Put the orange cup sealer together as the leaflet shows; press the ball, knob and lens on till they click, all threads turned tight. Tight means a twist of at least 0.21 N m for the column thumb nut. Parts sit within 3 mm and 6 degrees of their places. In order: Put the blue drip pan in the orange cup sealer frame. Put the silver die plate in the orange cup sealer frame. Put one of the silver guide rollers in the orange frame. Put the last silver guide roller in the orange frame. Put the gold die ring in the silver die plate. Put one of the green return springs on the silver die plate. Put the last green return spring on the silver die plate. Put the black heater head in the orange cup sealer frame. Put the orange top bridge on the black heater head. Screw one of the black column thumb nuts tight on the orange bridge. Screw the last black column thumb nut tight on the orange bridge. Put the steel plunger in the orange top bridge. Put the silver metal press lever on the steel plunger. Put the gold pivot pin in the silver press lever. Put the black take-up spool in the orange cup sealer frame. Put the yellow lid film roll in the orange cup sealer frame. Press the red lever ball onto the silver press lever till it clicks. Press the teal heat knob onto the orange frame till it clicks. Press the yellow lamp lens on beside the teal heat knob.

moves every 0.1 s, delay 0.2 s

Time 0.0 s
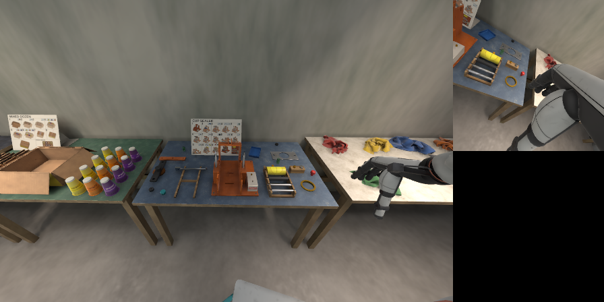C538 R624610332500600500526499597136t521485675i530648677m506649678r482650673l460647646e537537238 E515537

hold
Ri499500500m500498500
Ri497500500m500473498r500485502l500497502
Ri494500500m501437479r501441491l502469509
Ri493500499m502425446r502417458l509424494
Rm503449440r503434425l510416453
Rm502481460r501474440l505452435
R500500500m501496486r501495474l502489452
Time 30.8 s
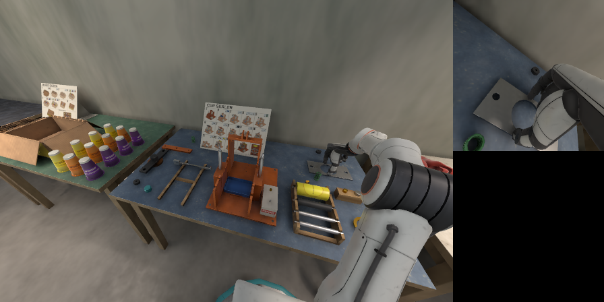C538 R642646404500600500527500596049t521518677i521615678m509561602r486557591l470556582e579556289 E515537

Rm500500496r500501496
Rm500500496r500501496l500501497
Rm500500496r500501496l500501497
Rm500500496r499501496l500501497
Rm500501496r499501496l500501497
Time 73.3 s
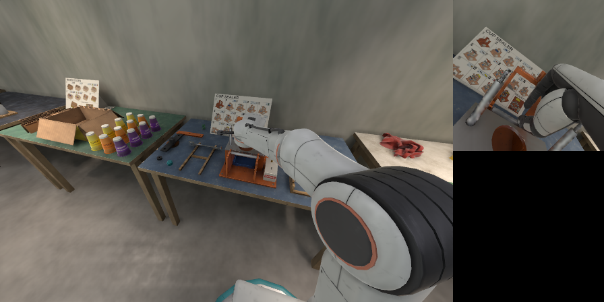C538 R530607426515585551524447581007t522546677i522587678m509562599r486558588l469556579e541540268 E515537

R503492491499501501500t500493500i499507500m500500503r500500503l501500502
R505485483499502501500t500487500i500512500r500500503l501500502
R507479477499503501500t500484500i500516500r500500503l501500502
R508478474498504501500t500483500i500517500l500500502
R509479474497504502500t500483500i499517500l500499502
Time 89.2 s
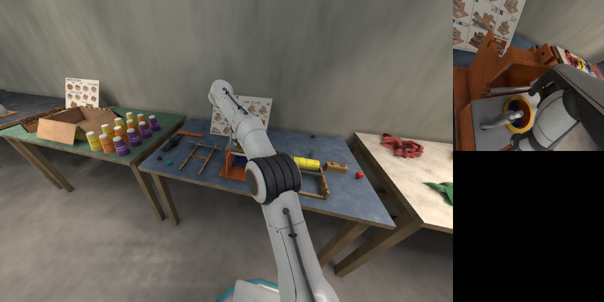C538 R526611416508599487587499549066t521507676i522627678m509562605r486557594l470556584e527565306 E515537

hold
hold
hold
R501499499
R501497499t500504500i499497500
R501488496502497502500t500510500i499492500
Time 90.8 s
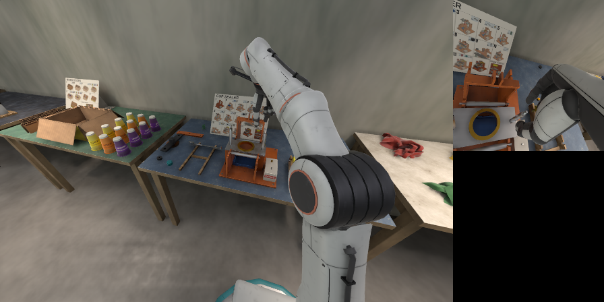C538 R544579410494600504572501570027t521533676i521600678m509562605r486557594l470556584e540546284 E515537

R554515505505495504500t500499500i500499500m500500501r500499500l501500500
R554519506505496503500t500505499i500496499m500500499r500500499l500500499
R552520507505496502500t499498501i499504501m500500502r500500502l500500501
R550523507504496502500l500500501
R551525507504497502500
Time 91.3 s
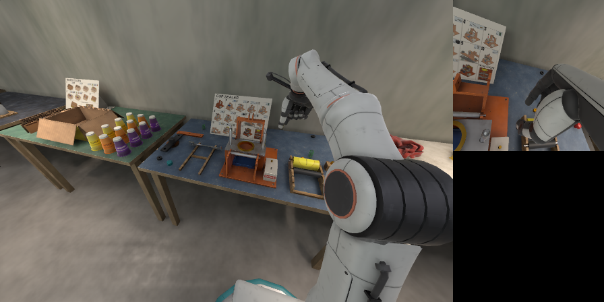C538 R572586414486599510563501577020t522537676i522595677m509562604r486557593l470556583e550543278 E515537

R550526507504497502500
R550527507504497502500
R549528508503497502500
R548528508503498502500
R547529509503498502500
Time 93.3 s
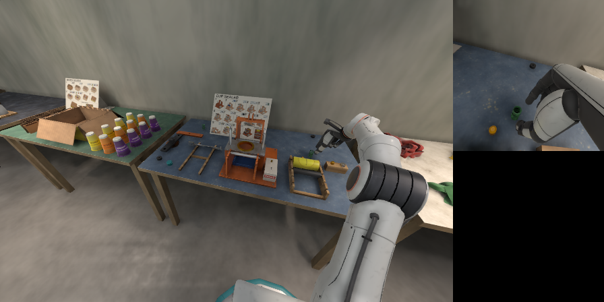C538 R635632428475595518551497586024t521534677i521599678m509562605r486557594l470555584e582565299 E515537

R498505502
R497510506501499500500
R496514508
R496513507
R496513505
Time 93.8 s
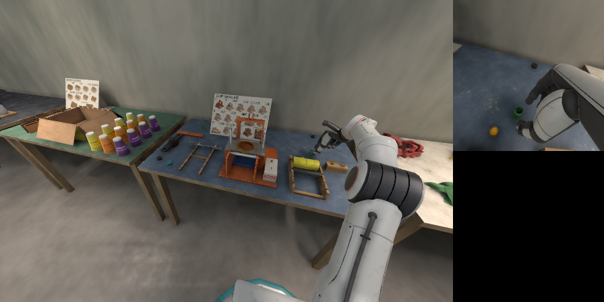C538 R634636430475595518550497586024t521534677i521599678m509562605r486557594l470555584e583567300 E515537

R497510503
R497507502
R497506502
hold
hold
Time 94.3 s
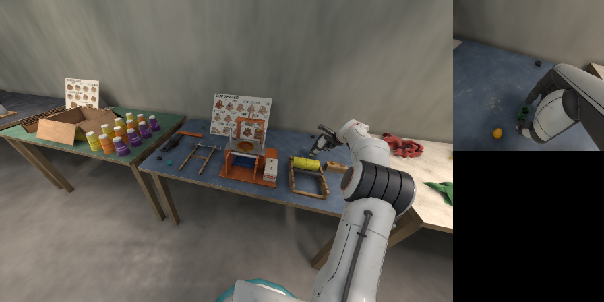C538 R633642433475595518551497586024t521534677i521599678m509562605r486557594l470555584e583569302 E515537

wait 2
Rt500505500i500497500
Rt500507500i500495500
Ri500495500
Rt500505500i500494500
Rt500505500i500494500
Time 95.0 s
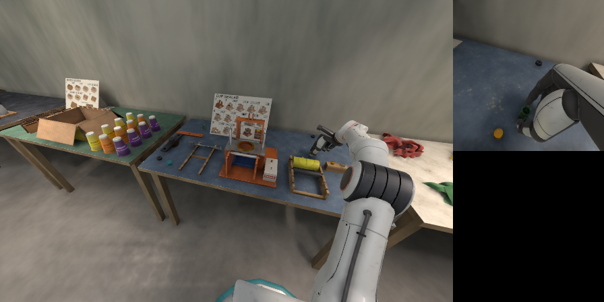C538 R633642433475595519551496586019t521539677i522596678m509562605r486557594l470555584e583569302 E515537

Rt500505500i500494500
Rt500505500i500494500
Rt500502500i501494500
Rt500504499i500496499r500500499
Rt501508497i501493497m500500496r500500496l500501497
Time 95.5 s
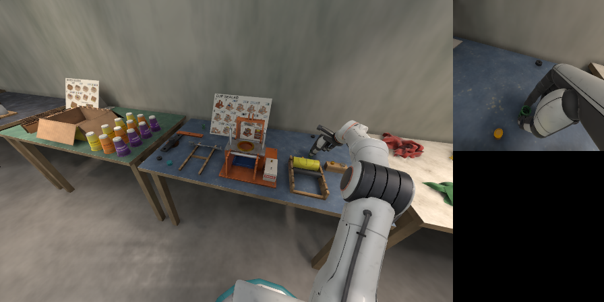C538 R633642433475595519551496586008t521545677i522588679m509562605r486557594l470555584e583569302 E515537

Rt501510497i501492497m500499495l501501496
R500496499m500500495r500500496l501501496
R500492499t501510498i502491498m500500495r500500496l501501496
R500487499m500500496r500500496
R499483499m500500496r500501496l500501497
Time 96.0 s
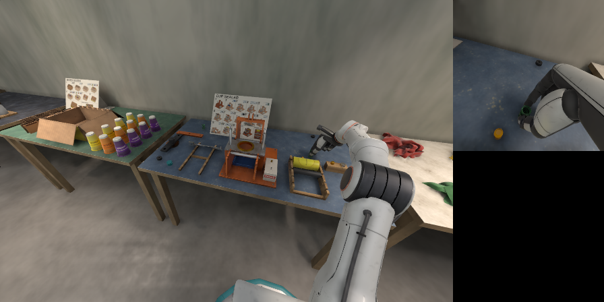C538 R633642433475595518551496586006t521546677i522587678m509561601r486557590l470557581e583569302 E515537

R497480498i501490497m500500496r500501496l500501497
R494479497m500500496r499501496l500501497
R489479496m500500496r499501496l500501497
R485479496m500501496l500501497
R481475495r500502498
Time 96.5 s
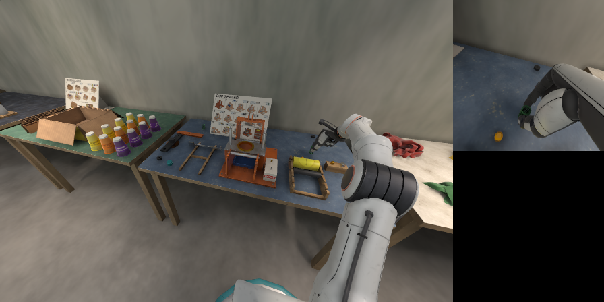C538 R632633432475595519551496586006t521547677i522587678m510562594r486558583l470558575e581567301 E515537

R477471494m500502498
R472467494
R466463494r499502499
R464463493
R461462493
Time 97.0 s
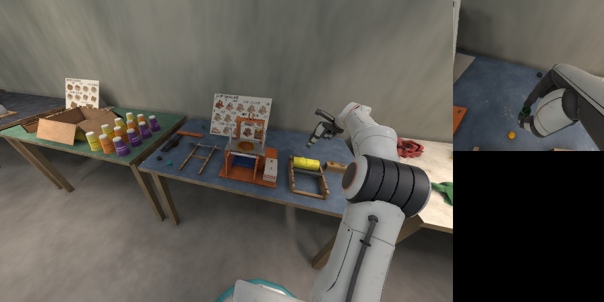C538 R620619430475595519551496586007t521546677i522587678m510564589r486560580l469559572e574558295 E515537

R460464493499500500500
R459465493
R457466492
R457467491
R456468491
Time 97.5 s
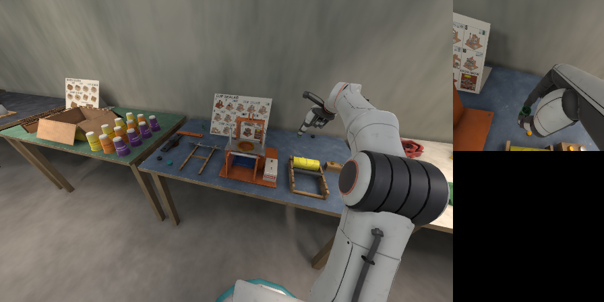C538 R599600427476595519551496586008t521546677i522587678m510564589r485561579l469559572e564550287 E515537

R456470490
R456472488
R456473487
R457476486
R462481485
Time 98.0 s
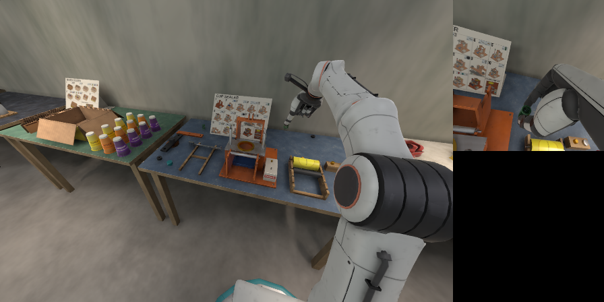C538 R576583422476595519551496586008t521546677i522587678m510564589r485561579l469559572e555544279 E515537

R467485485
R472489486
R477492487
R481495488
R487501490
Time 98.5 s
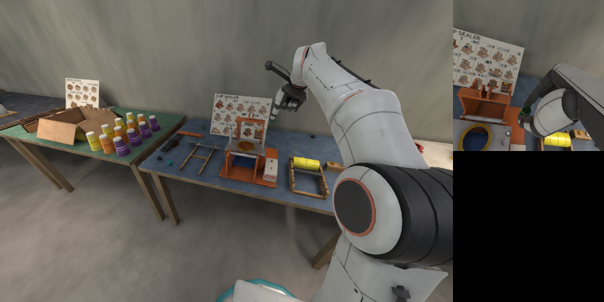C538 R556574414476595519551496586008t521546677i522587678m510564589r485561579l469559572e549541271 E515537

R492508492
R497511495
R499511498
R500506499
hold
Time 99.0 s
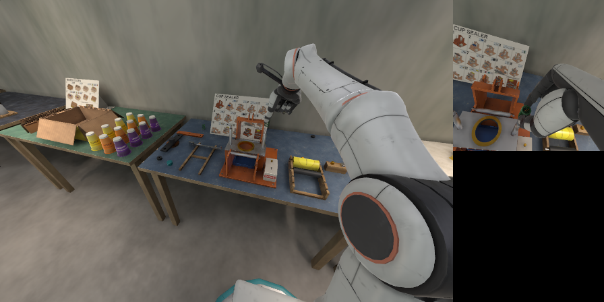C538 R549576410475595519551496586008t521546677i522587678m510564589r485561579l469559572e548539266 E515537

hold
hold
R501500499
R501502498
R501504498
R501504498
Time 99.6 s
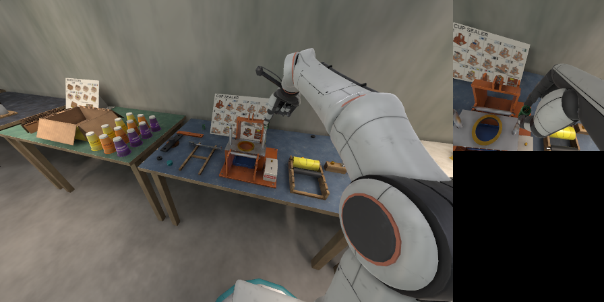C538 R549578410475595518551497586008t521546677i522587678m510564589r485561579l469559572e548539265 E515537

R501504499
R501504499
R501505499
R501505499
R500504499
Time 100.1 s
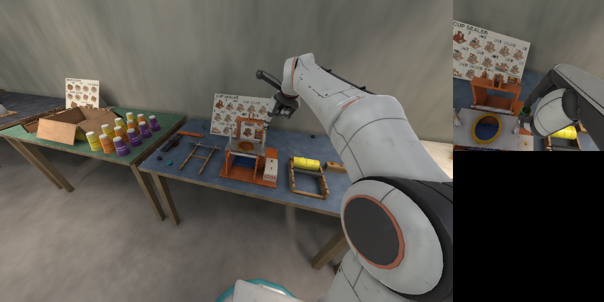C538 R549581410475595518551497586008t521546677i522587678m510564589r485561579l469559572e548539265 E515537

R500504499
R500504498
R501505498
R501505499
R501504499
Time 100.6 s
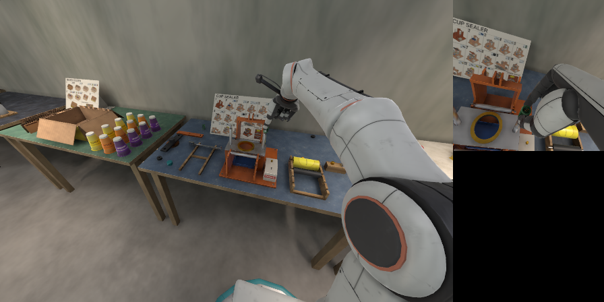C538 R549584410475595518551497586008t521546677i522587678m510564589r485561579l469559572e548539264 E515537

R500504499
R500505499
R500505499
hold
hold
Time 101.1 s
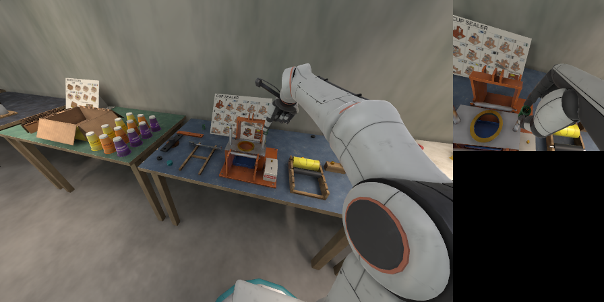C538 R549587410475595518551497586008t521546677i522587678m510564589r485561579l469559572e548539264 E515537

hold
R501499499
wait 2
R500514499
R500530499
R500538499
R500534499
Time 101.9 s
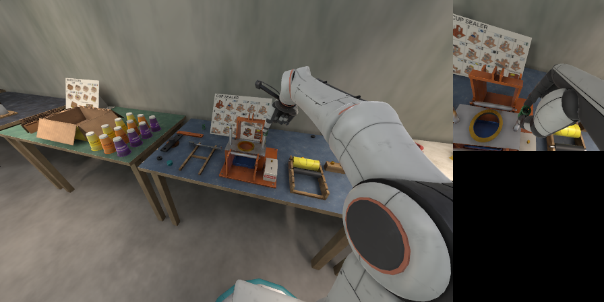C538 R549590410475595518551496586008t522546677i522587678m510564589r485561579l469559572e548539264 E515537

R500527499501501500500
R501520499
R501513498t502510497i501491497
R501510499
R500504499
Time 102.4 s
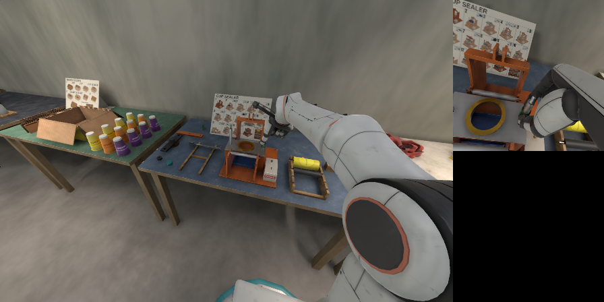C538 R549607410475595519551496586008t522546677i522587678m510564589r485561579l469559572e548539264 E515537

hold
hold
hold
Rt501507498i501493498
Rt500502499i500498499
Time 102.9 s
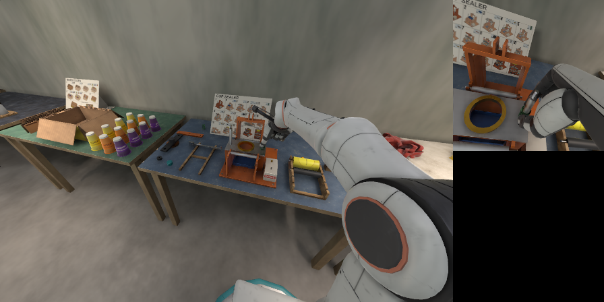C538 R549610410475595519551496586008t523546677i522587678m510564589r485561579l469559572e548539264 E515537

Rt500499500i500501500
Rt500499500i500501500
Rt500498500i500502500
Rt500498500i500502500
Rt500494500i500505500m500499502r500499502l500499502
Rt500492500i500507500m499501505r500500505
Rt499494500i499505500m499500507r500499506l501497507
Rm500496508r501495506l501499504
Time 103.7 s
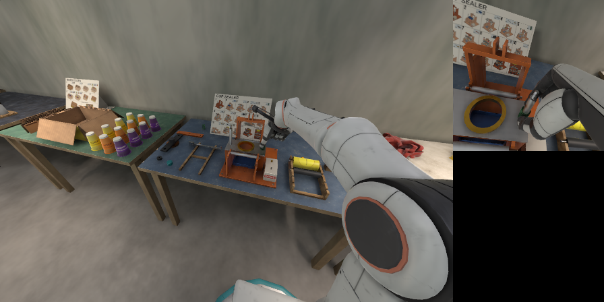C538 R549610410475595519551496586014t522542677i522591678m510564590r485561580l469559573e548539264 E515537

Rm500498509r500496506l501498507
R500493499m500500507r500499507l501499506
R501486499m500502505l501498504
R501480499m500500503l501500502
R500479499r500500501
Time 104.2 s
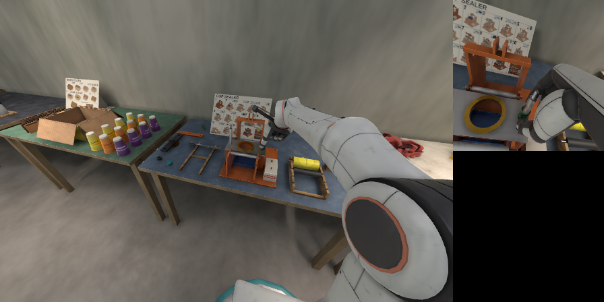C538 R549608410475595519551496586022t521536677i521597678m509562603r486557592l470556583e547539264 E515537

R498478500500502500500
R496479501500504500500
R494480502500504500500
R494480503500504500500
R494480503500504500500
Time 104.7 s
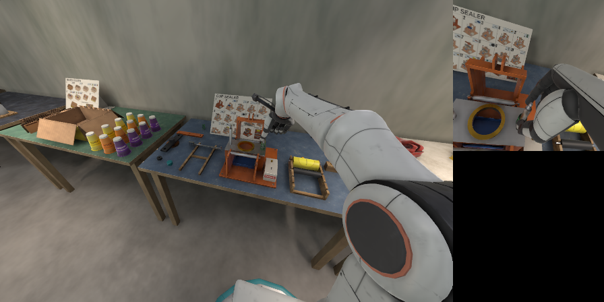C538 R548598410476595520554496584022t521536677i521597678m509562605r486557594l470555584e547539263 E515537

R496480503500504500500
R498479502500503500500
R500479499500502500500
R502480495500502500500
R503483490500502500500
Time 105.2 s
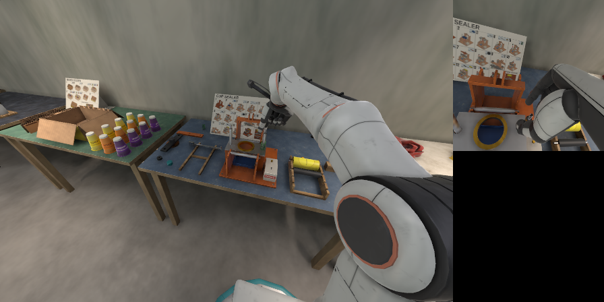C538 R546588412477595522560496580022t521536677i521597678m509562605r486557594l470555584e546539266 E515537

R502486485500502500500
R500489481500502500500
R497495481499503500500
R496499483
R497500490500501500500
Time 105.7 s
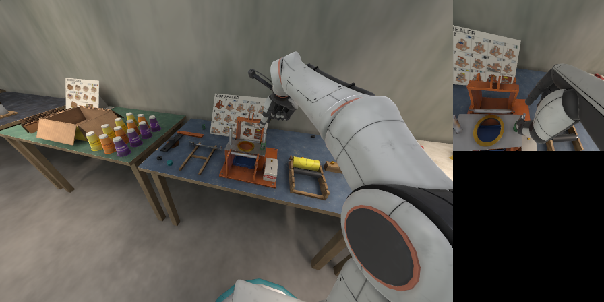C538 R546579406478595523564496577022t521536677i521597678m509562605r486557594l470555584e546538260 E515537

hold
hold
R501499499
hold
hold
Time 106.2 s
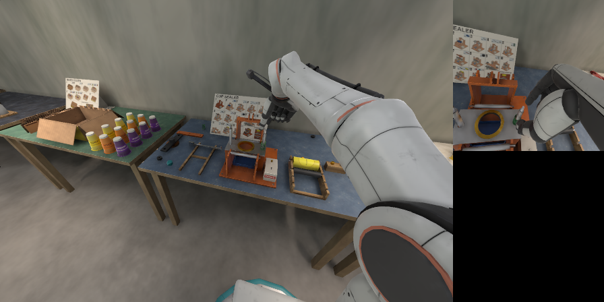C538 R545579403479595523565496576022t521536677i521597678m509562605r486557594l470555584e546538257 E515537

B501502500
B502507500
B504515500
B507524500
B510532500
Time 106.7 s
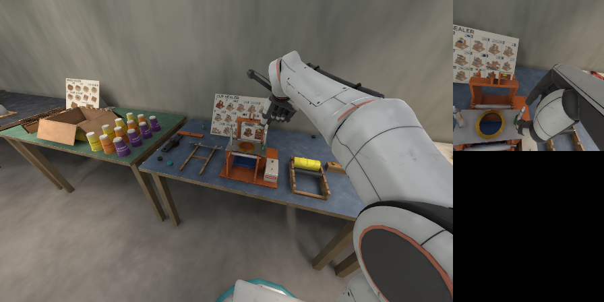C538 R545579403479595523565496576022t521536677i521597678m509562605r486557594l470555584e546538257 E515537

B512539500
B513545500
B514550500
B517556500
B518560500
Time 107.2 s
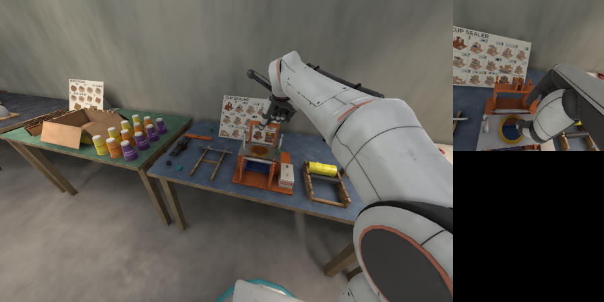C538 R545579403479595523565496576022t521536677i521597678m509562605r486557594l470555584e548538256 E515537

B519564500
B519566500
B520567500
B520567500
B520567500
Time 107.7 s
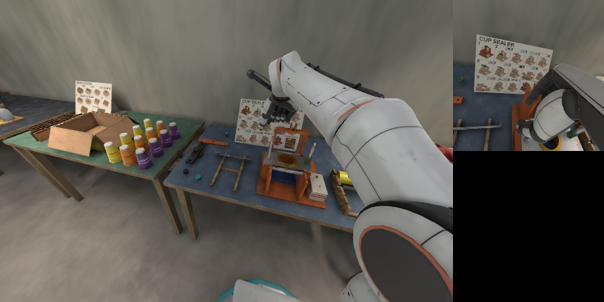C538 R545579402479595523565496576022t521536677i521597678m509562605r486557594l470555584e549538255 E515537

B519566500
B518562500
B517559500
B516554500
B515549500
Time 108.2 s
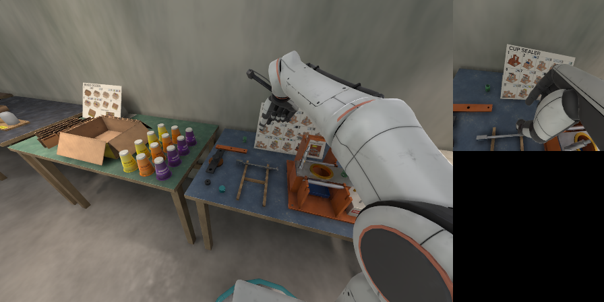C538 R545579402479595523565496576022t521536677i521597678m509562605r486557594l470555584e549538255 E515537

B513542500
B511535499
B508528500
B506521500
B504512500
